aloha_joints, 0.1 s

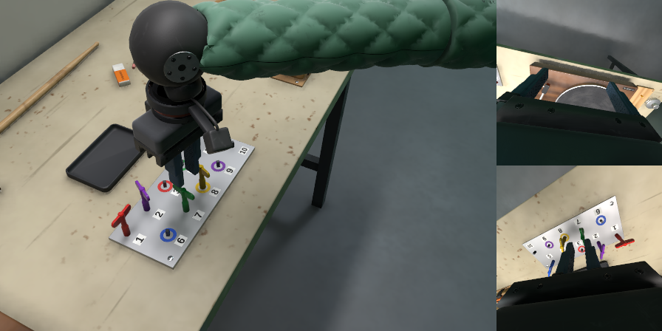R joints 84 39 -77 86 82 -97 59, 900 -221 86, 4 -1 -100, 23 97 0, 20. L joints 81 42 -60 105 -91 115 -119, 753 201 211, 0 0 -100, 0 100 0, 110. Torso joints 518. Camera 632 128 576, 29 -60 -74, -90 -44 1
[1.408, 0.732, -1.042, 1.838, -1.590, 2.003, -2.075, 1.00, 1.464, 0.676, -1.339, 1.504, 1.434, -1.697, 1.035, 0.18, 0.518]

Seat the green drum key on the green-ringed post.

[1.413, 0.732, -1.040, 1.838, -1.585, 2.008, -2.073, 1.00, 1.459, 0.659, -1.352, 1.484, 1.456, -1.702, 0.985, 0.18, 0.514]
